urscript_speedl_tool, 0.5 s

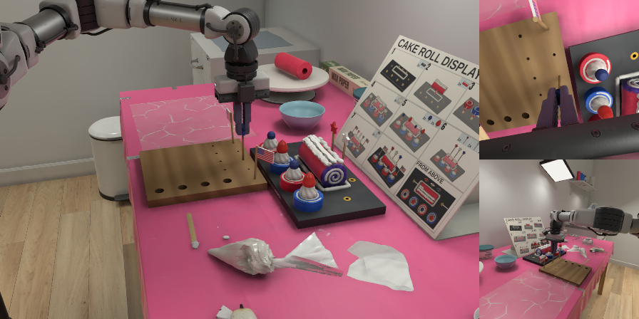R 0 421 966, 0 100 0, 97 0 26, 6. Base. Camera 1280, -1 46 89, 100 1 0

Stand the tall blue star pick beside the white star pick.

speedl(in_tool([-0.002, 0.004, -0.063, 0.00, 0.00, 0.00]), a=5)
rq_move(255)
set_base([0.000, 0.000, 0.000])
